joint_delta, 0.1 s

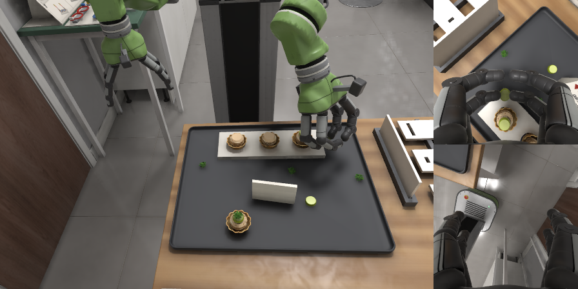R joints 4 -43 90 71 106 164 167, 400 -217 987, 0 0 -100, 42 -91 0, 126, tips 18 -74 147, 18 74 147, -18 74 147, -18 -74 147. L joints -8 -23 66 69 117 116 -78, 531 235 946, 33 37 -87, 75 -66 0, 5, tips 18 12 129, 18 -10 128, -18 -15 130, -18 14 130. Torso joints 751. Base. Camera 961 86 1413, -66 -15 -73, -12 99 -10

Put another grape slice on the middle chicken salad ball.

R500500499500500500500500 L466464517531528489443500i500499500m500504497r500496498 B500500500
